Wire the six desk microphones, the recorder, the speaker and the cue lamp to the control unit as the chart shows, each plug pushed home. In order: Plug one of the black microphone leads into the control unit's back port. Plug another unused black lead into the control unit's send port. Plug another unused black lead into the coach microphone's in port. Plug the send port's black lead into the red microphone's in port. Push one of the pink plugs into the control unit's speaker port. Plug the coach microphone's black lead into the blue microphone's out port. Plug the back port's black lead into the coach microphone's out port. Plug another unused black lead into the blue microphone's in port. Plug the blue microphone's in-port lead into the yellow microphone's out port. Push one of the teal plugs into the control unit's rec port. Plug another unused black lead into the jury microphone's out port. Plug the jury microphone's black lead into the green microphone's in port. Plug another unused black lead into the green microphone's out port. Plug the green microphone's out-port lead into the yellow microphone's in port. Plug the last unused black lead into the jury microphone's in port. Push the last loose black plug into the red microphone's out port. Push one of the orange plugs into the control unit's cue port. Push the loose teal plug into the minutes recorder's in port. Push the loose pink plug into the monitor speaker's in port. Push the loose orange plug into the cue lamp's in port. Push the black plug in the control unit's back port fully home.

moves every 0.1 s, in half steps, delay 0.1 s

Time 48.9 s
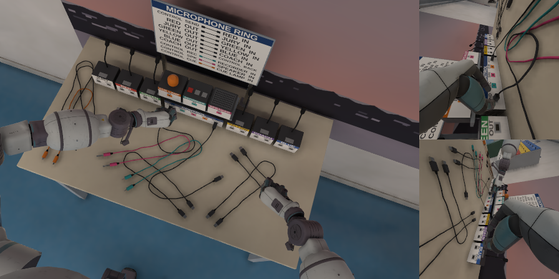C570 R582824323529571564411495546011t521536653i523580655m509554593e606737178 L478852407528566570404522519011t521464653i523419654m509446589e341774339

R490514525503480501500 L477474477499498503500m500500503
R485520535501472502500e502546540 L458462466500496504500m500500503
R483526547501464504500 L437454457500492504500
R478532551502460506500 L420452451500490504500
R480528554502460506500 L414448453498490507500
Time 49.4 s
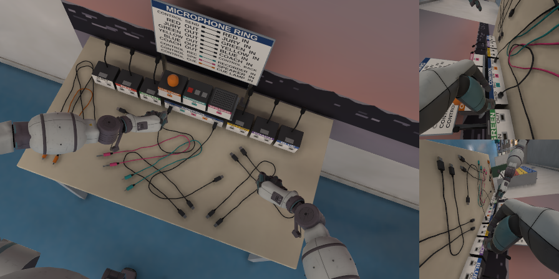C570 R577830334508570571402491520011t521536653i523580655m509554593e606749189 L465842398523566571403519513011t521464653i523419654m509446592e327764336

R479528553500460504500 L409448457498488507500
R480530554499462503500 L407452462498488507500
R480530556499462503500 L402462470498488507500e427442457
R478530557500460504500 L397466480498490507500
R478530557500460504500e475542612 L393470488498490507500
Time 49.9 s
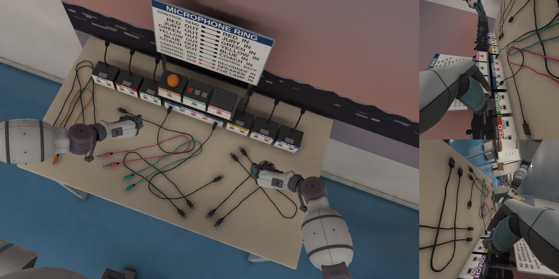C570 R570837347480570569402487484011t521536653i523580655m509554593e603765213 L440830388511568572401513504011t521464653i523419654m509446592e307749325

R478530557497462503500 L390472491498488507500
R481530558496462501500 L389474494498488507500
R480534554496464501500e451544620 L388478492496490508500
R482540549496468501500e445544610 L391474493496490508500
R485544540497474499500e446536597 L391472493498488507500
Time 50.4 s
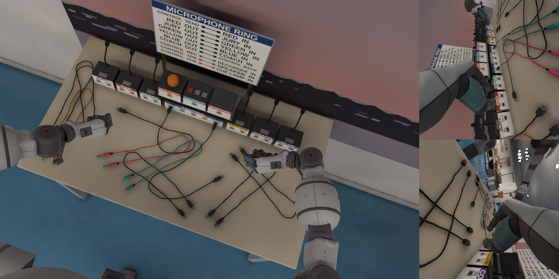C570 R564845361455569557414482453011t521536653i523580655m509554593e591775243 L411823386500570572400507494011t521464653i523419654m509446592e290738306

R489552528497482499500e452526577 L391472493498488507500
R492552520497490499500e459520562 L391472493498488507500
R497546514499494498500 L397476491498490505500
R497534510499496498500 L407478491498490505500
R500520504 L430484494498492505500
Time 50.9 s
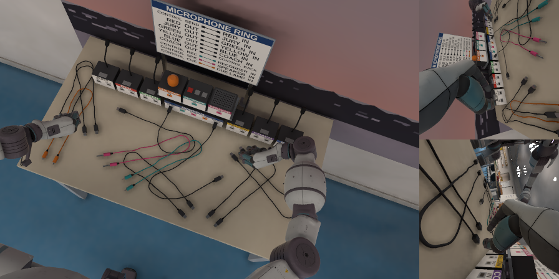C570 R562856365448569551420481444011t521536653i523580655m509554593e581781258 L384817384490570570401502484011t521464653i523419654m509446592e278731284

L454490498
R501502502499500498500 L479494501499498503500
L494498502
L500500500500498500500
hold
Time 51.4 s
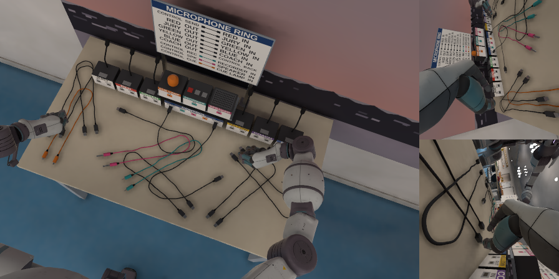C570 R562858366449569551420482444011t521536653i523580655m509554593e580781259 L378815384487571570402500482011t521464653i523419654m509446592e276730280

R500500500
hold
R503502501
R504506505 L501500502
R507508506
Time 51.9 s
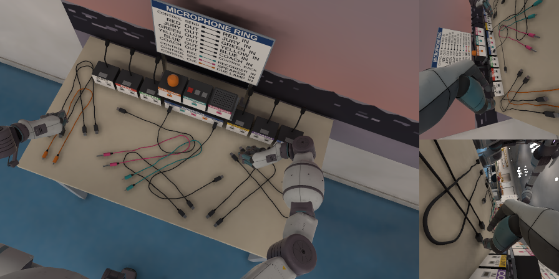C570 R562858366449569551419482444011t521536653i523580655m509554593e580782260 L378815383487571570402500482011t521464653i523419654m509446592e276730280

R504508505499502498500
R503508503
R502510499
R502512499
R500510500
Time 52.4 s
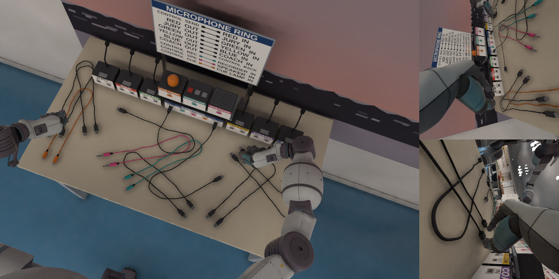C570 R563861367450570551419482444011t521536653i523580655m509554593e578782261 L378815384487571570402500482011t521464653i523419654m509446592e276730280

R498510501
R500510500
R500508500
R500506500
R500506500
